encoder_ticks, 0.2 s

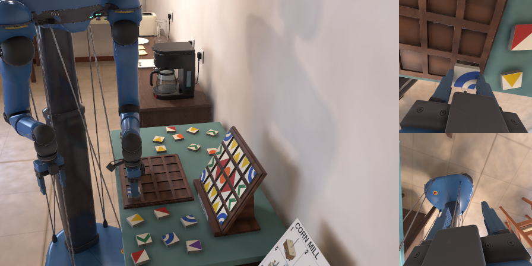R joints 3 -35 141 0 -106 -3, 220 -222 132, 0 0 -100, 0 -100 0, 66. L joints -31 -7 108 0 -101 93, 344 54 57, 0 0 -100, 88 -47 0, 49. Torso joints 779. Base. Camera 1469 -650 1059, -64 60 -49, 67 74 4
2078,1653,3647,2048,845,2015,66,1690,1965,3275,2048,903,3111,49,779,0,0,2048

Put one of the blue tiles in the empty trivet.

2079,1654,3647,2048,845,2014,66,1690,1965,3264,2048,914,3106,39,779,0,0,2048
